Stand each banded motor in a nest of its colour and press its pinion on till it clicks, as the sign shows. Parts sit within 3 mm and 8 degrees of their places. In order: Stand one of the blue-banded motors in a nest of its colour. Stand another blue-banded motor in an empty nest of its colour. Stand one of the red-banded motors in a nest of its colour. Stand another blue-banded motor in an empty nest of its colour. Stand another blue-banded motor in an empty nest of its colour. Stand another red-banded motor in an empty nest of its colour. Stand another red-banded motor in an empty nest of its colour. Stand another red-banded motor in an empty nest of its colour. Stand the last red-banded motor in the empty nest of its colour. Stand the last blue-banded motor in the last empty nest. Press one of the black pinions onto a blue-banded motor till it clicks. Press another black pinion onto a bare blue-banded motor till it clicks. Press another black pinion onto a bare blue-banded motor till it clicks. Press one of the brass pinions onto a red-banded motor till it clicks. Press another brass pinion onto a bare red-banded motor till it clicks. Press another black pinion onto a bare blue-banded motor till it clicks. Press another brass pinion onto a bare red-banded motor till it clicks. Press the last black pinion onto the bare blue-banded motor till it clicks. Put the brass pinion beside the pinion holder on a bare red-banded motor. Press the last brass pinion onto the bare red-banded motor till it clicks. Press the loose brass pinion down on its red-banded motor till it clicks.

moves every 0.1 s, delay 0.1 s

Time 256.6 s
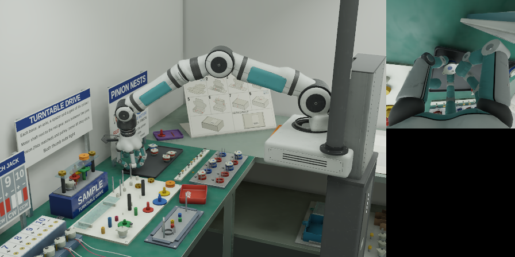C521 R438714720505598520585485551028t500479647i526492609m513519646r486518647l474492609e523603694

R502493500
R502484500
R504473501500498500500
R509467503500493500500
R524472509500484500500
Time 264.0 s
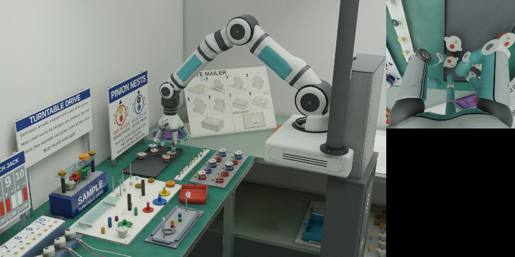C521 R475708751500600500466500594041t500471647i526492609m517523647r483523646l474492609e543579715

R502517501
R501513500
R501507500
hold
hold
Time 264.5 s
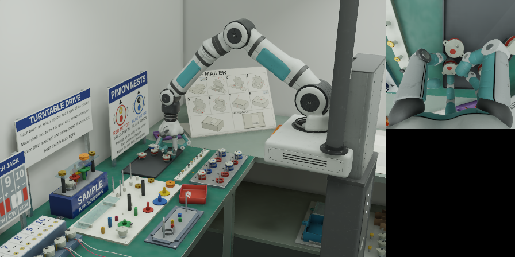C521 R475715751500600500466500594041t500471647i526492609m517523647r483523646l474492609e541582716

hold
Rt500508500m496495500r504495500
hold
Rr503496500
hold
Rt500503500m499498500r501498500
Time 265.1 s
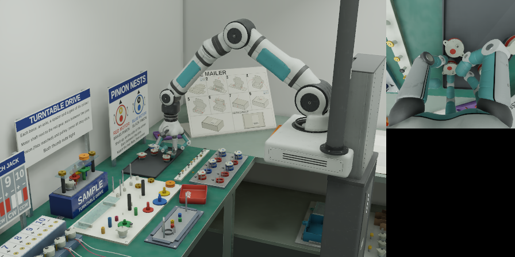C521 R475715751500600500466500594030t500479647i526492609m514519647r486519647l474492609e541582716

Rt500504499m498497499r502497500
R501499500t500505499m498496499r503496499
Rt500506498m497495498
Rt500506497m497495497r503495498
Rt500507496m497494497r503495497
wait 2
R501493500
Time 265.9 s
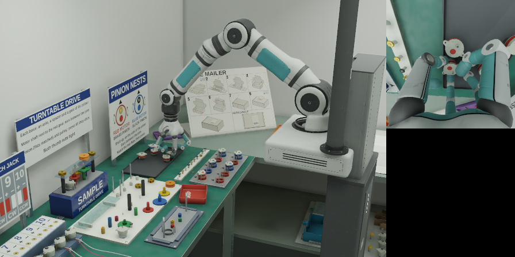C521 R475715751500600500466500594028t500479647i526492609m514518647r487518647l474492609e541582716

R501485500
R503474500500498500500
R508467499500494500500
R523471495500486500500
R537480492500480500500
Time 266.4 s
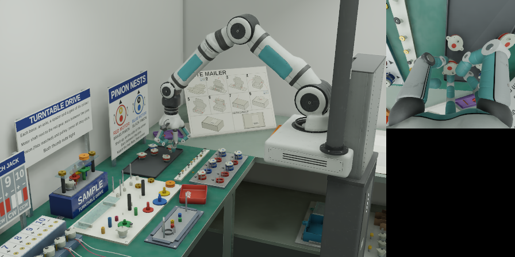C521 R478704751500600500460500592028t500479647i526492609m514518647r487518647l474492609e548573714

R548490490500477500500
R553496489500475500500
R555500488500475499500
R554500489500475499500
R551499489500475500500
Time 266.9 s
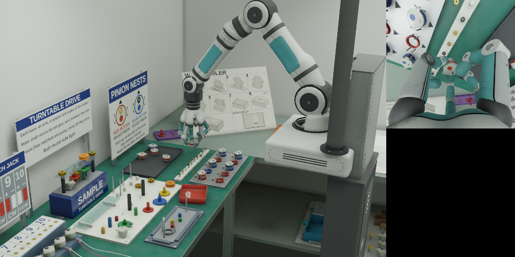C521 R504700745500600500425499566028t500479647i526492609m514518647r487518647l474492609e563560710

R547500490500476500500
R537504492500478499500
R526508495500481499500
R514510497500489499500
R505509499
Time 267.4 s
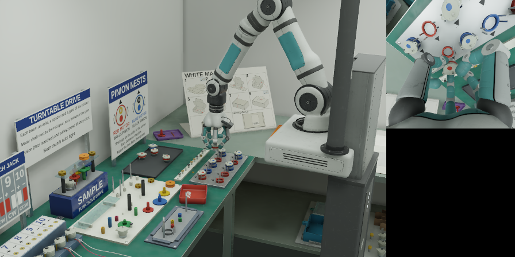C521 R523703741500600500405500532028t500479647i526492609m514518647r487518647l474492609e570556708

R501505500
hold
R501499500
hold
hold
R501505500
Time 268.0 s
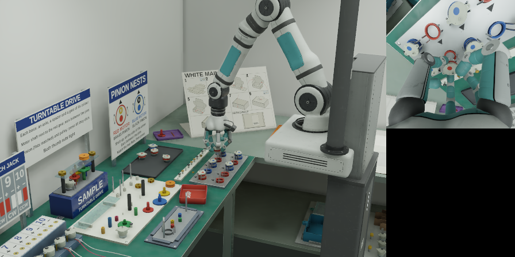C521 R524705741500600501405500531028t500479647i526492609m514518647r487518647l474492609e568557709

R501511500
R501515500
R501516500
R501513500
R501508500
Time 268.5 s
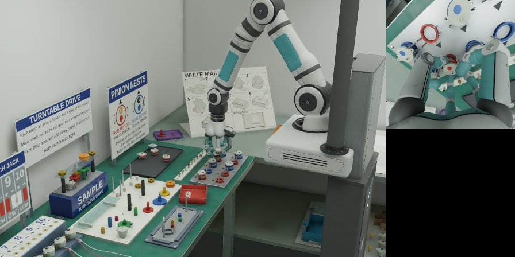C521 R524712741500600500405500531028t500479647i526492609m514518647r487518647l474492609e564560712

R501503500
hold
hold
Rt500487499m504506500r496506500
Rt500490497m505506499r495506499
Rt500490497r496506499
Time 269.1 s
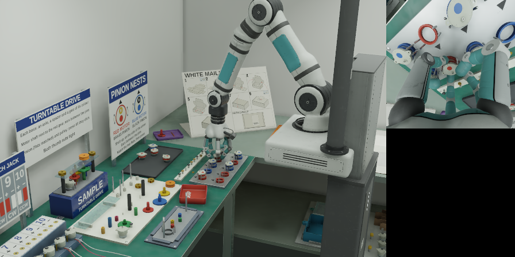C521 R524713741500600500405500531034t500474646i526492609m515520646r486520646l474492609e563561713

Rt500496500m502503500r498503500
Rt500501502m500500501r500500501
hold
Rt500503501m499499500
hold
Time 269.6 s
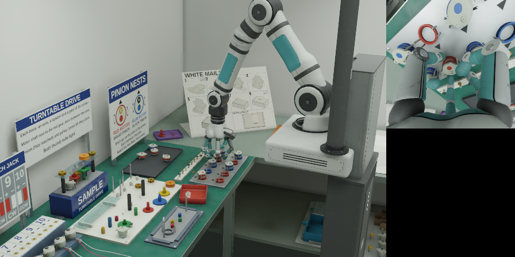C521 R524713741500600500405500531043t500470646i526492609m518523647r483523647l474492609e563561713

hold
R501493501
R500486501499499500500
R495478500499494500500
R486473500500489501500
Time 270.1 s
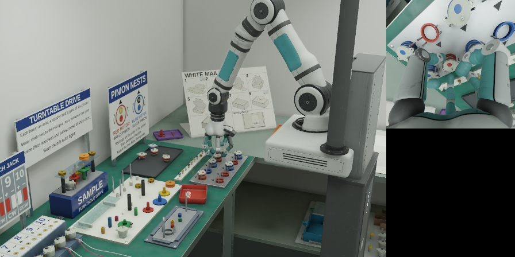C521 R523708741500600500404500528042t500471646i526492609m517523646r483523647l474492609e566559711

R470479500500483500500
R456489500500478500500
R448497500500476500500
R446498500500476500500
R446499501500476501500
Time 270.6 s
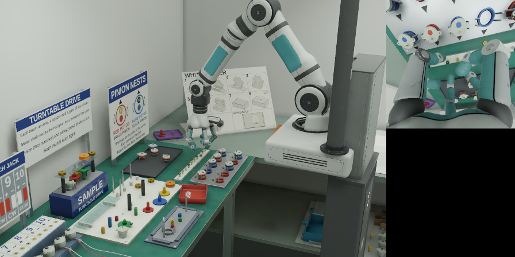C521 R500702741501600500401501490042t500471646i526492609m517523646r483523647l474492609e558563709

R447499501500476501500
R450499501500476501500
R454500500500476501500
R464505500500478501500
R476511500500481501500
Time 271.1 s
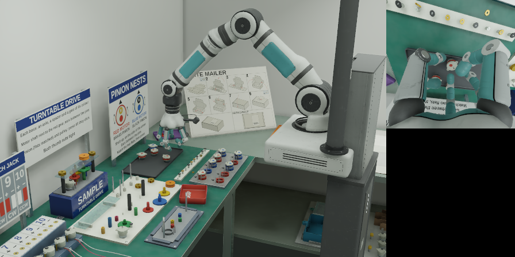C521 R474703741500600500414500448042t500471646i526492609m517523646r483523647l474492609e545574709

R488512501500488501500
R497509501500495500500
R501504500
R502501500
hold
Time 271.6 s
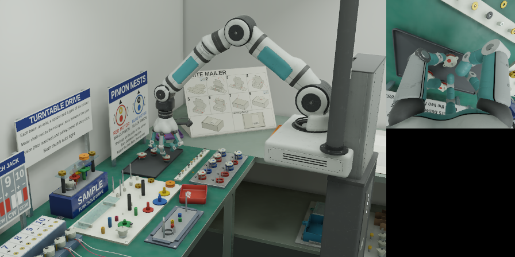C521 R471708741500600500421500439042t500471646i526492609m517523646r483523647l474492609e541578710

hold
hold
R501507500
R501515500
R502517500
R502513501
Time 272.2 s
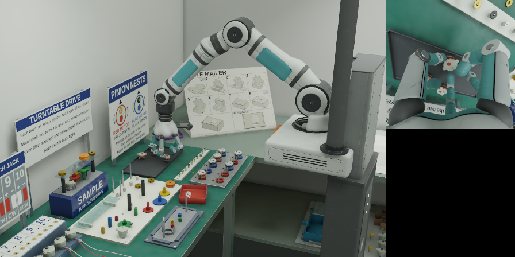C521 R471713741501600500421500439042t500471646i526492609m517523646r483523647l474492609e540581711

R501507501500500501500
hold
hold
hold
Rt500509500m496495500r504495500
hold
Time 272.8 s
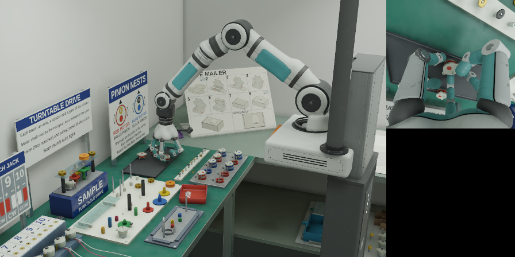C521 R471715741500600500421500439039t500473646i526492609m517522646r484522647l474492609e539582711

hold
Rt500502500
Rt500502500m498498500r502498499
Rt500503500m497497499r502497498
Rt500505500m496496499r503496498
Rt500505499m496496498r503495497
Rt500506497r504494497
